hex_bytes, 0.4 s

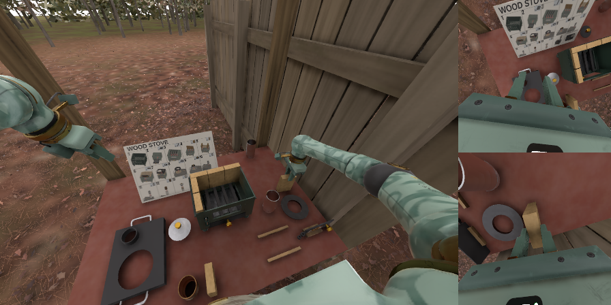R 301 612 481, -1 100 0, -18 0 98, 25. L -364 307 314, 7 94 34, 98 -1 -20, 36. Base. Head -17 43. Camera 731, 0 68 73, 100 0 0

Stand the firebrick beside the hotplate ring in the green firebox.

8047F66E7800800800FFF8047FF802800800800ACE800800800800800
